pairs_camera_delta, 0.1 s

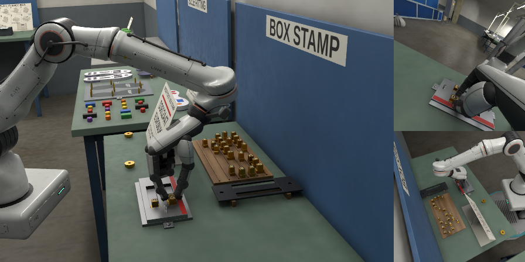R -65 152 1087, 3 99 16, -98 5 -18, 2, tips 22 49 177, 22 82 179, 9 63 95, -14 59 84, -30 57 76. Base. Camera 563, -4 -94 -35

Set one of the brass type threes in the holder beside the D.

position x=+0 y=+2 z=+1 rotation rx=+0.0 ry=+0.0 rz=+0.1 grip=-1 thumb thumb_x=-1 thumb_y=-1 thumb_z=+0 middle middle_x=+0 middle_y=+0 middle_z=+1 ring ring_x=+0 ring_y=+0 ring_z=+0 little little_x=+1 little_y=+0 little_z=+1 | base forward=+0 left=+0 turn_left=+0.0
